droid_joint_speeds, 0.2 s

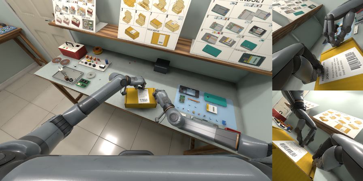R joints 9 59 -61 107 -72 -39 124, 498 -129 887, 64 18 -74, 71 23 67, 0, tips 17 40 124, 24 53 125, 6 51 125, -13 40 66. L joints 28 27 -42 94 67 -44 -34, 563 -44 880, 13 -33 -94, -31 88 -35, 0, tips 14 -43 120, 24 -52 125, 6 -53 125, -13 -52 121. Torso joints 724. Base. Head 0 54. Camera 121 0 1469, 58 0 -81, 0 -100 0

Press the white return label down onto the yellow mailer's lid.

[0.01, 0.00, 0.00, -0.03, -0.01, 0.02, 0.03, 1.00, 0.009, 0.067, -0.029, -0.005, -0.050, -0.018, 0.000, -0.039, -0.020, 0.001, -0.001, -0.007, 0.00, 0.00, 0.00, 0.00, 0.00, 0.00, 0.00, 0.99, 0.010, -0.067, -0.031, -0.004, 0.038, -0.016, 0.000, 0.021, -0.010, 0.000, 0.000, 0.000, 0.000, 0.000, 0.000, 0.00, 0.00, 0.00]
